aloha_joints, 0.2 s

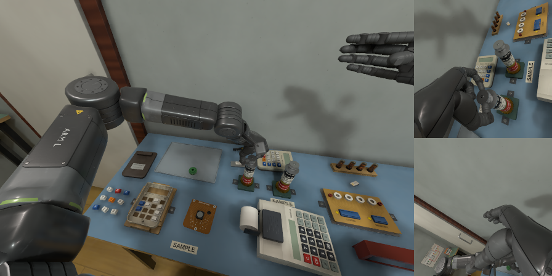R joints 67 42 -19 106 -79 58 -103, 462 -114 505, -20 98 -3, 98 20 -1, 96, tips 15 -12 123, 21 106 124, 4 106 125, -13 107 122, -28 104 102. L joints 105 32 -105 105 73 -49 43, 498 25 146, -1 0 -100, -77 63 1, 14, tips 19 -26 106, 23 -66 108, 7 -44 70, -10 -40 62, -21 -39 56. Torso joints 269. Camera 104 31 568, 70 28 -65, 36 -93 -2
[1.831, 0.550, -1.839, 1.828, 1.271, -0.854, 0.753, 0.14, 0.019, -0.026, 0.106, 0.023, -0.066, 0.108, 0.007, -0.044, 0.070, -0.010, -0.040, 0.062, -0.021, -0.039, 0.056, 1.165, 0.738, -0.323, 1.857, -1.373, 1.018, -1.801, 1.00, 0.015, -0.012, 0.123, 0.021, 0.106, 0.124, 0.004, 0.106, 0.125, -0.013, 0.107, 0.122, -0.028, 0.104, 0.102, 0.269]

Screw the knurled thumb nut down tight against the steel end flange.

[1.830, 0.551, -1.839, 1.829, 1.272, -0.851, 0.749, 0.00, 0.019, -0.046, 0.097, 0.022, -0.046, 0.097, 0.007, -0.044, 0.067, -0.010, -0.040, 0.059, -0.020, -0.039, 0.054, 1.166, 0.737, -0.324, 1.856, -1.374, 1.018, -1.801, 1.00, 0.015, -0.012, 0.123, 0.021, 0.106, 0.124, 0.004, 0.106, 0.125, -0.013, 0.107, 0.122, -0.028, 0.104, 0.102, 0.269]
